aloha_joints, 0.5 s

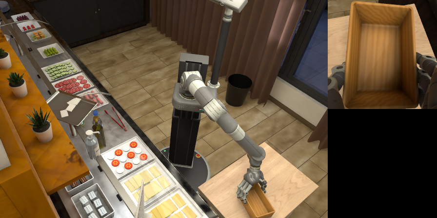R joints -19 71 41 91 -118 52 170, 571 464 953, 46 12 -88, 42 -90 10, 125, tips 0 -77 177, 30 71 179, 0 71 179, -30 75 179. Torso joints 987. Camera 1512 -1 2512, -71 -8 -70, -15 99 4
[-0.330, 1.245, 0.714, 1.587, -2.064, 0.900, 2.964, 0.82, 0.000, -0.077, 0.177, 0.030, 0.071, 0.179, 0.000, 0.071, 0.179, -0.030, 0.075, 0.179, 0.987]

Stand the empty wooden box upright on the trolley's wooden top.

[-0.339, 1.275, 0.701, 1.567, -2.092, 0.891, 2.991, 0.72, 0.000, -0.055, 0.179, 0.030, 0.055, 0.180, 0.000, 0.055, 0.180, -0.030, 0.071, 0.180, 0.987]
